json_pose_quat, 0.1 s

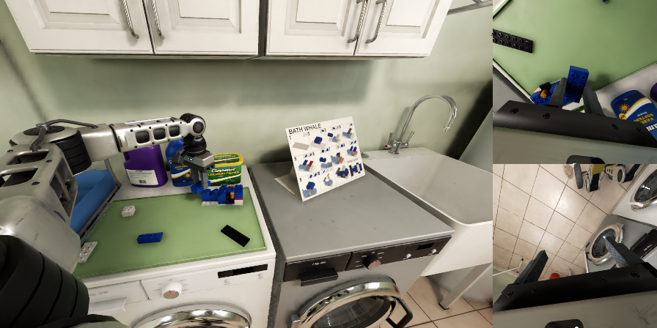R 279 -292 1088, 0 0 -100, 0 100 0, 110. L 436 484 974, 0 0 -100, -3 100 0, 30. Base. Head 36 29. Camera 114 53 1332, 71 52 -48, 59 -81 0
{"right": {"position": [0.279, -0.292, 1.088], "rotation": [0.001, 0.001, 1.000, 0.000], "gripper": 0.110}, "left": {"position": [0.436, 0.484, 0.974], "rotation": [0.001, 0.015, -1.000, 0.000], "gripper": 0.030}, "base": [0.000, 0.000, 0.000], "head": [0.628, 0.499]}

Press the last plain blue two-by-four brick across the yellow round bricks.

{"right": {"position": [0.279, -0.292, 1.087], "rotation": [0.000, 0.001, 1.000, 0.000]}, "left": {"position": [0.463, 0.471, 0.973], "rotation": [0.002, 0.097, -0.995, 0.000], "gripper": 0.001}, "head": [0.627, 0.499]}
